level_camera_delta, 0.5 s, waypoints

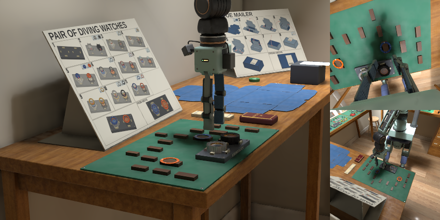R 115 336 1329, 1 100 0, 47 -1 88, 53. Base. Camera 399, 0 23 97, 100 2 0

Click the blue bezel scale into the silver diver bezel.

R473521530501500501500 B500500500
